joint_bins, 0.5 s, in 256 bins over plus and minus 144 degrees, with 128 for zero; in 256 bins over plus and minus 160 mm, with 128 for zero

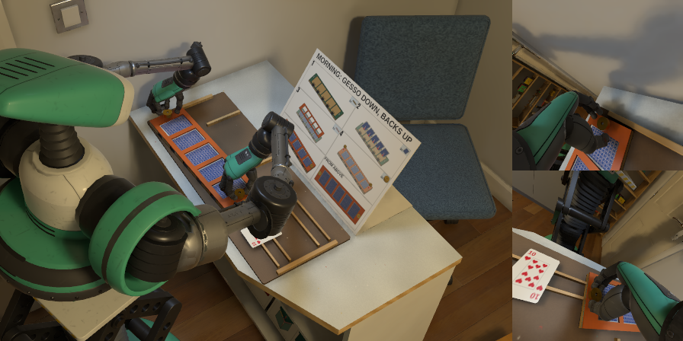R joints 69 11 -82 51 104 -91 -112, 456 -23 824, -1 -1 -100, -87 50 0, 20, tips 14 29 124, 24 63 125, 6 65 125, -10 43 56, -22 42 51. L joints 72 27 -81 45 57 -106 147, 542 342 834, 1 0 -100, 62 -78 1, 36, tips 16 -21 125, 23 -73 126, 7 -72 125, -10 -40 62, -21 -39 56. Torso joints 298. Base. Camera -325 -750 2099, 51 44 -74, 66 -75 1

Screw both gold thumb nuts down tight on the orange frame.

128 128 128 128 128 128 128 13 128 128 128 128 128 128 128 128 128 128 128 128 128 128 128 129 130 129 131 128 125 128 96 128 128 128 128 128 128 128 128 128 128 127 130 128 128 129 128 128 128 128
